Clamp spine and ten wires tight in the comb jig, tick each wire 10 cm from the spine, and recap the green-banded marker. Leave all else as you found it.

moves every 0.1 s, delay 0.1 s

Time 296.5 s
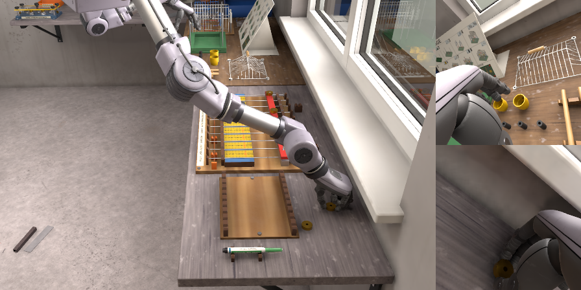C532 R577683469500600500600500502020t515528624i522563625m505562626r488541558l473539553e483597483 L461636718500600500414500448096t515512623i526395624m505394625r484394622l460398603e375611663

R480484493
R474481490
R471477488500500500500
R472474490500499500500
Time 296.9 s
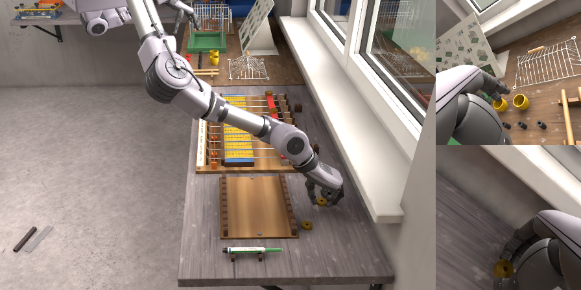C532 R568676465500600500600500502020t515528624i522563625m505562626r488542556l472539551e473591470 L461637718500600500414500448096t515512623i526395624m505394625r484394622l460398603e375611663

R477468499500496500500
R484466514501492501500
R492478537501483502500
R497492553501474503500
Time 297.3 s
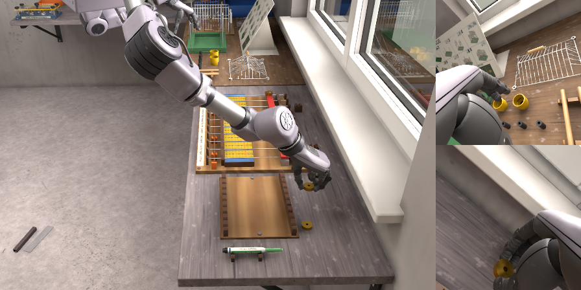C532 R559663468499600499599501511020t515528624i522563625m505562626r488542556l472539551e469569454 L461637717500600500414500448096t515512623i526395624m505394625r484394622l460398603e375611663

R499498560501469503500
R499499560500467503500
R498499559501466502500
R498499557502466502500
